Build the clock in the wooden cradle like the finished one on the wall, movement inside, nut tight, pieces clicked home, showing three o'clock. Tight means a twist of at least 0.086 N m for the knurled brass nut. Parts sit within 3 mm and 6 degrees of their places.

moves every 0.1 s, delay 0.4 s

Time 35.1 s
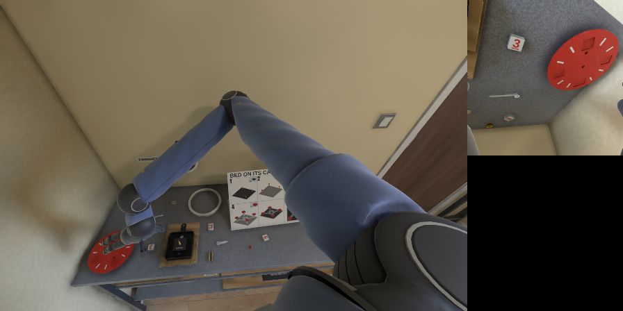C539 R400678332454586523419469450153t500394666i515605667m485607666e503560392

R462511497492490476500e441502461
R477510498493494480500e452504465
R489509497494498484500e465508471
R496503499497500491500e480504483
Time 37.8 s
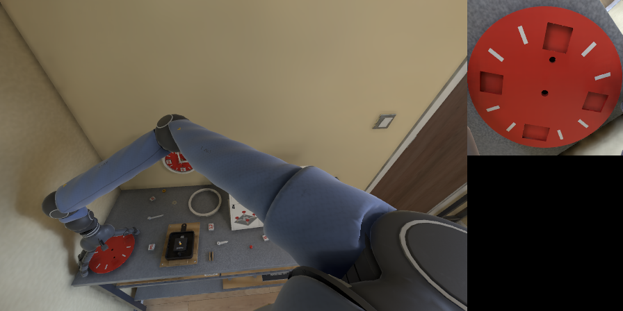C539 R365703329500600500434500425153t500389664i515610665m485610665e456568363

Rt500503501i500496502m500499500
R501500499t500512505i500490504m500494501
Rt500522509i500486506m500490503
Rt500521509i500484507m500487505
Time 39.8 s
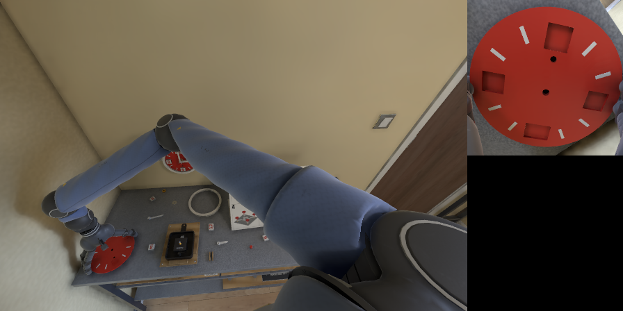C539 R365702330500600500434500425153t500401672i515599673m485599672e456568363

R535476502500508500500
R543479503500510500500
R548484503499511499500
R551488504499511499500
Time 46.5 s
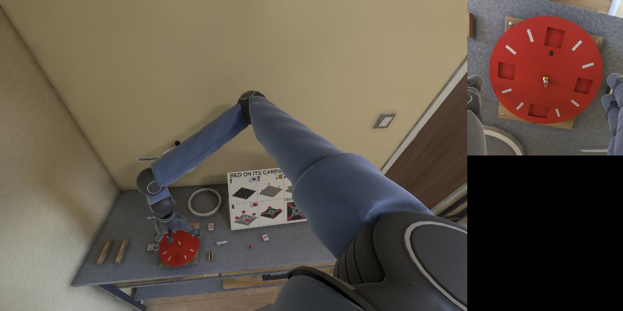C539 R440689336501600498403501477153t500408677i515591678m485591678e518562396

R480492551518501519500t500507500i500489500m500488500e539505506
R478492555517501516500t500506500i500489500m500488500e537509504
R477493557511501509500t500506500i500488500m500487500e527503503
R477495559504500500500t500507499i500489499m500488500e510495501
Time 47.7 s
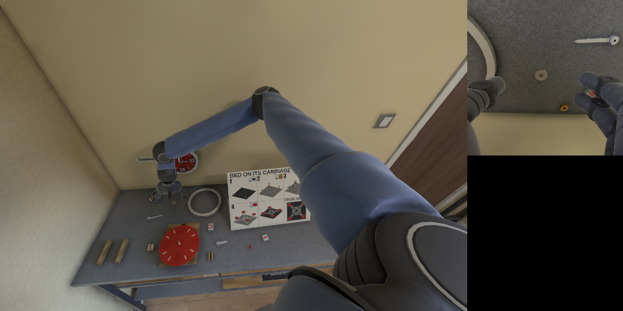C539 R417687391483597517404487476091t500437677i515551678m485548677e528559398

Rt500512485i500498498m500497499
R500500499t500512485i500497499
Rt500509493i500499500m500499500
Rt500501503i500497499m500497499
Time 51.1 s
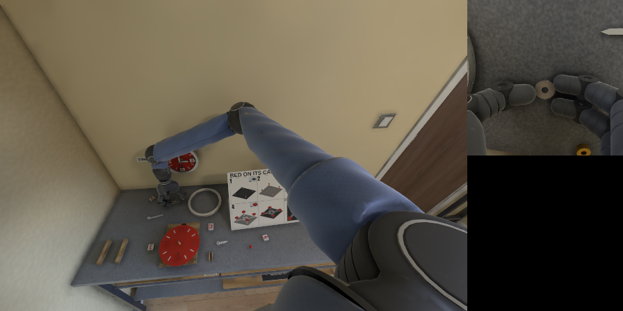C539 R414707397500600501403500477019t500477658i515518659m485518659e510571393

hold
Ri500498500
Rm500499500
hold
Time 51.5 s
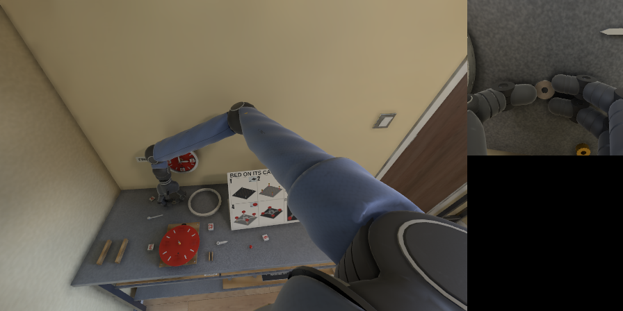C539 R414707397500600501403500477015t500478658i515517659m485515659e510571393

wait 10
R500499498
R500497498
R500494499502500502500e505496502
R501491498504500504500e512493504
R503486496509500509500
R504482492514500514500
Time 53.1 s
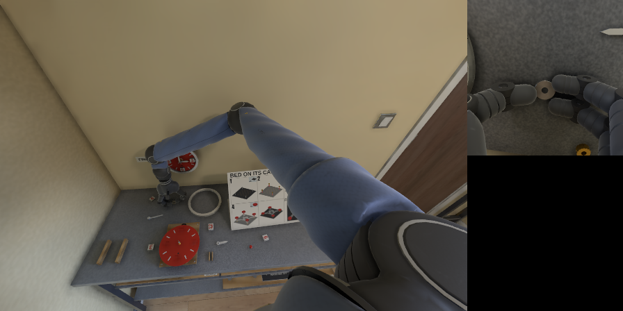C539 R414707397500600500403500477015t500479658i515517659m485515659e510571393

R508477482518500518500
R512472471519500519500e550495509
R517472459516500518500e545498506
R519475450513500516500e537505503
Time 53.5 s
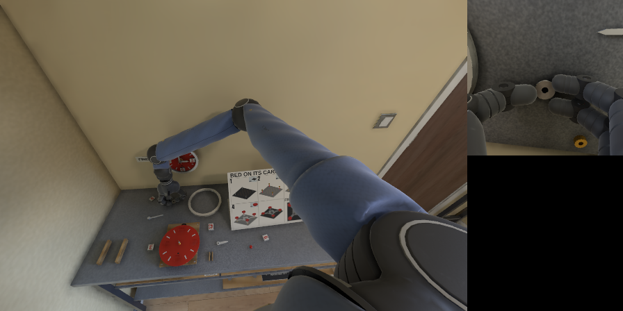C539 R415704396494600507403495477015t500479658i515517660m485515659e516568395

R521481445507499510500e524507501
R521487445501499504500e510504501
R521490444496499499500t500503500i500497499m500498500e496499499
R520494444491499494500e485494499
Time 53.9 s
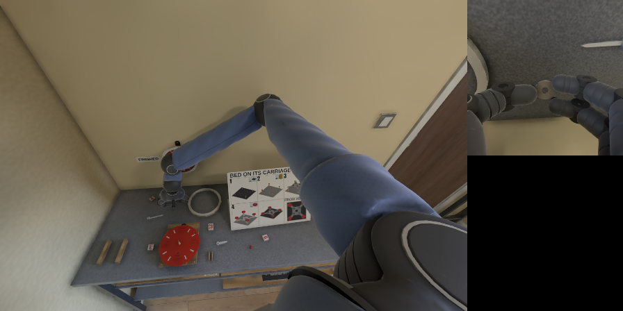C539 R419694386469590531406476474015t500479658i515517660m485515659e535565399

R519496445487499488500e472487498
R518500449484500482500
R515504457484500479500
R511507466484500479500
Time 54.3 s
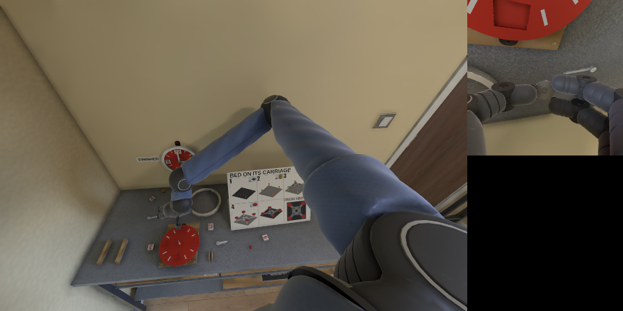C539 R428687364461585534409469472015t500479658i515517660m485515660e539566399

R507507478487500482500
R504506488490500486500
R501503495494500491500
R500500498
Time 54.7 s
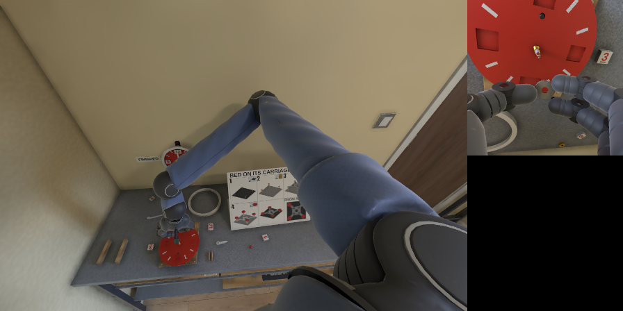C539 R435687344476595518405481476015t500479659i515517660m485515660e526562398

hold
hold
hold
R499501499
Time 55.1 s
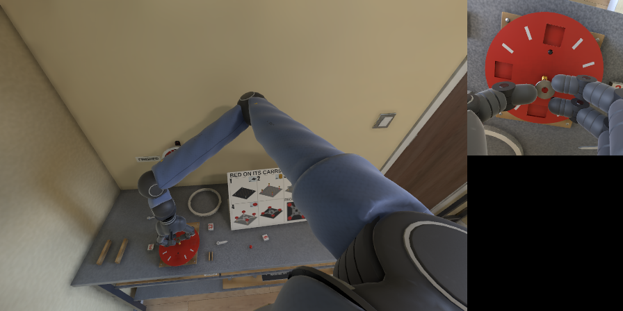C539 R439690336499600501403499477015t500479659i515517660m485515660e518563396

R499504499
R499507498e500503500
R499511498
R500514499
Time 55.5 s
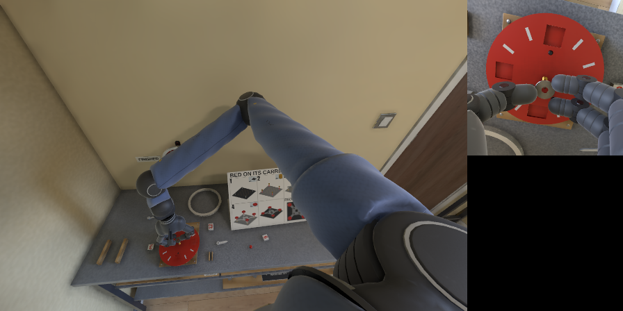C539 R439690336500600501403500477015t500479659i515517660m485515660e517563396

R501514499
R500511499t500503498i500497499m500497499
R499507499
R499503498
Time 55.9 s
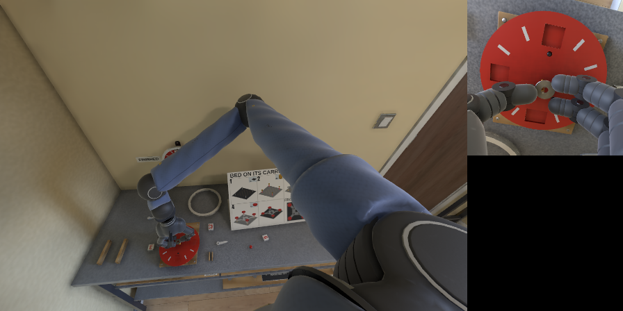C539 R439694336500600501403500477015t500479659i515517660m485515660e516564396

R500501498
R500500499
R500499499
hold
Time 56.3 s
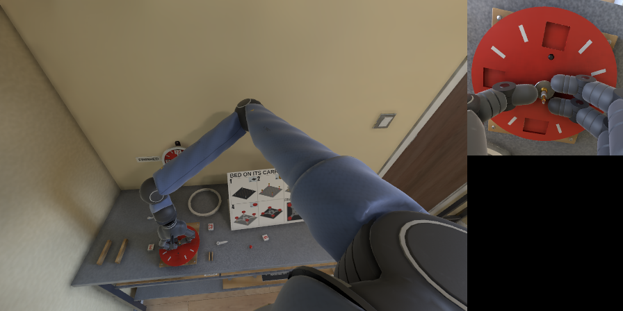C539 R439699336500600500403500477013t500480659i515516660m485515660e516569395

Rt500503499i500498499m500498499
Rt500501500i500499500m500499500
Rt500499500i500501500m500501500
Rt500497500i500502500m500502500
Rt500496500i500504500m500504500
Rt500495500i500505500m500505500
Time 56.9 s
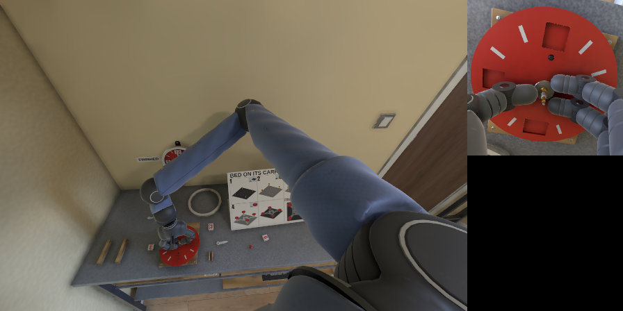C539 R439700336500600501403500477013t500480659i515516660m485514660e516569395

Rt500492500i500508500m500510500
Rt500493500m500508500
Rt500494501
Rt500498500
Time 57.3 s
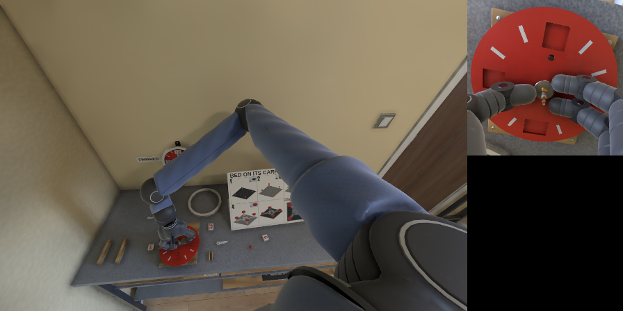C539 R439700336500600501403500477017t500477658i515517660m485516660e516569395

Rt500495500
Rt500504500
hold
hold
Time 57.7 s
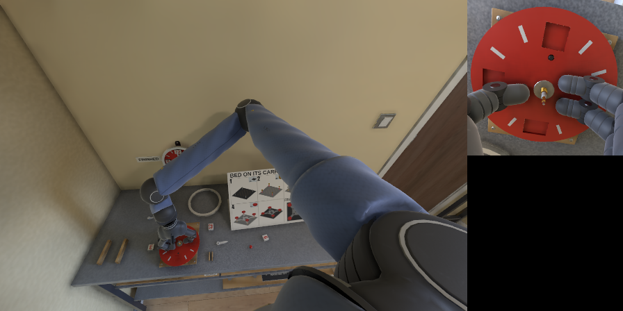C539 R439700336500600501403500477033t500470658i515525660m485525660e516569395

hold
hold
hold
hold
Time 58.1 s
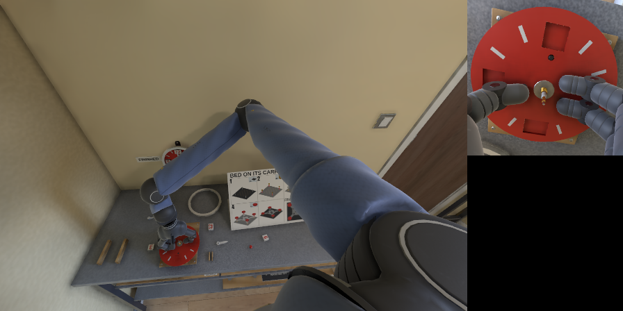C539 R439700336500600501403500477032t500471658i515525660m485525660e516569395

R500496499501500502500i500501501
R499492500503500504500m500501501
R497485505507500508500
R493480512511500513500
R486479526514500518500e528490506
R478482539517500520500m500500499
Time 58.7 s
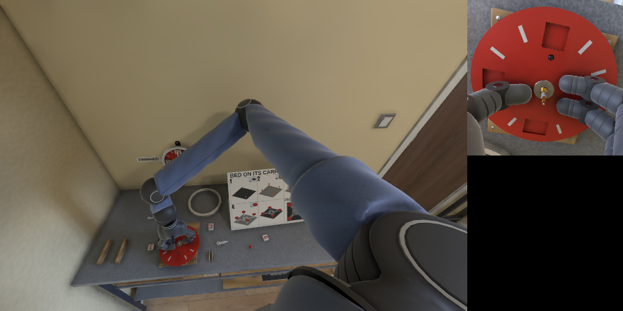C539 R439699336499600501403499477030t500473658i515525660m485525660e517569396

R473487547519500519500
R471493551518501517500e529513503
R470497554515501512500e521509502
R469498554511501507500e511504501
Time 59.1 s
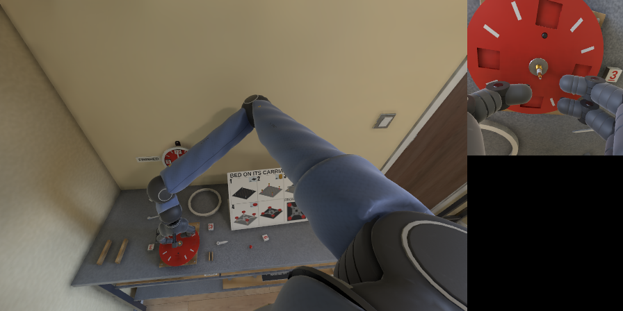C539 R435692343481597515404485476031t500473658i515526661m485526661e524565398

R468499554508501504500e503500500
R468501554505501501500e496498500
R468503555502501497500e486496499
R467505555498501494500e477495497
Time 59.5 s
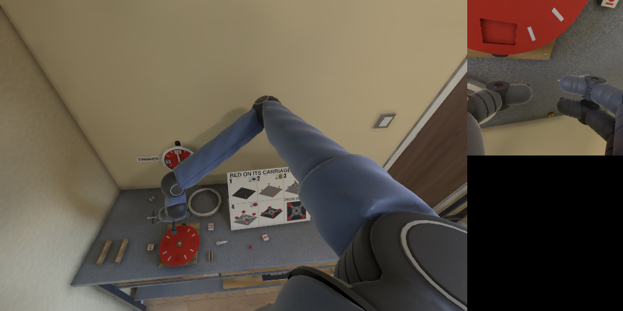C539 R422688365460584537409470471031t500473658i515526661m485526660e532567399

R468507553493501489500e466497494
R470510551488501484500e455499491
R475512541486501483500e448503487
R480513531486501483500e444505483
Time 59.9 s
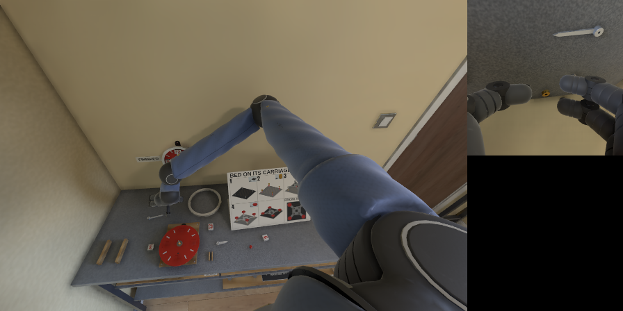C539 R409689389461581544409471471031t500473658i515526661m485526660e529566398

R486513520486501485500
R491509512487502487500
R496505505491501490500
hold
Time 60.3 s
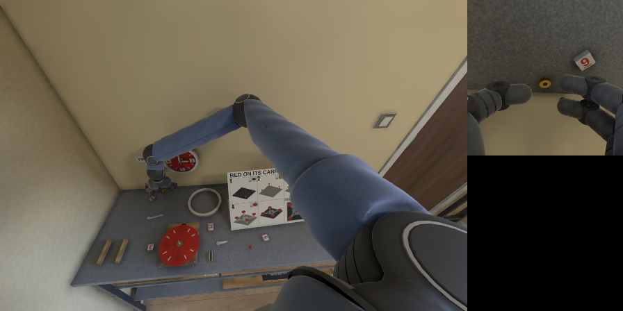C539 R396694410479593531404486475031t500473658i515526661m485526660e511565394

hold
hold
hold
R500504501
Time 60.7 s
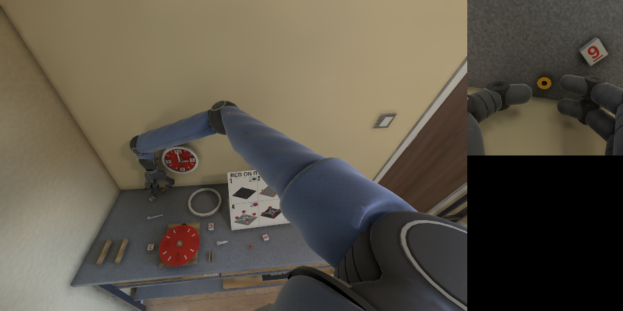C539 R393699416496599514403499477031t500473658i515526661m485526660e493568387

R500509502
R500514502
R500515502
R500512501
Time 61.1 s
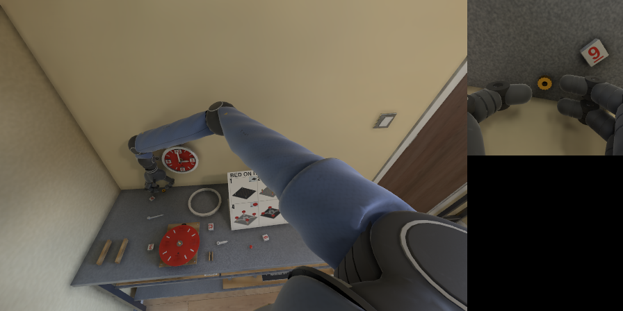C539 R393699416498599513403501477031t500473658i515526661m485526660e491568386

R500506499
hold
R501502498501500499500i500501501
hold
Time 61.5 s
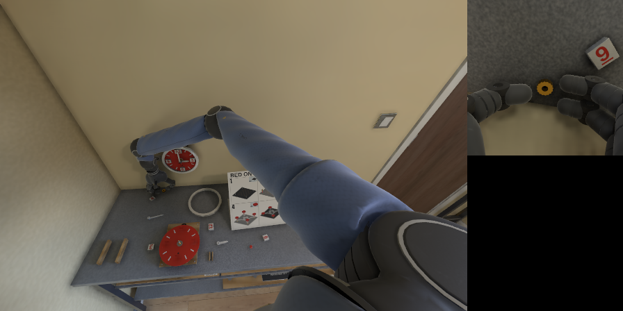C539 R393705417499599513403502477031t500473658i515526661m485526660e490572385

hold
R502501498t500504500i500497501m500496500
R503500498t500505500
Ri500497501m500495500
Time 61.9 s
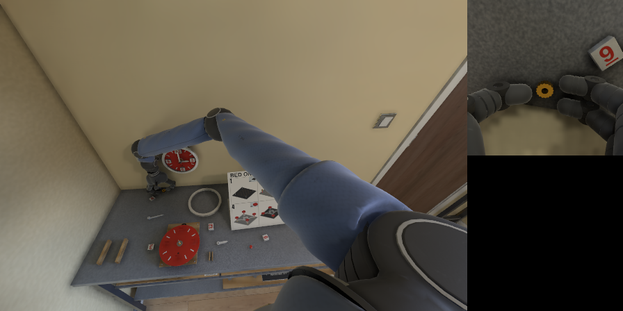C539 R393706418498599513403502477030t500473658i515525659m485526660e489573385

Rt500503500i500497501m500495500
Rt500502500i500497501m500495500
Rt500503500i500497501m500495500
Rt500503500i500497501m500495500
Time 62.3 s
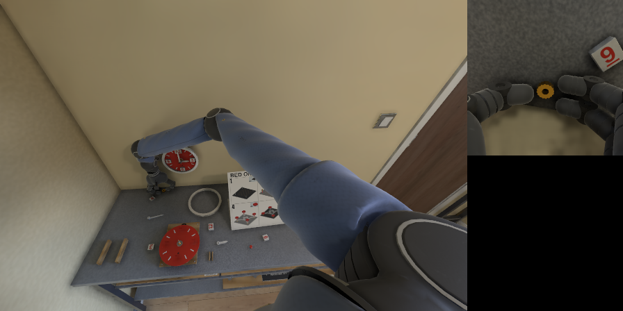C539 R393706418499599513403502477025t500476658i515523659m485523660e490573385

Rt500503500i500497501m500495500
Rt500504500i500497501m500495500
Rt500504500i500497501m500495500
Rt500499500i500501501m500495500
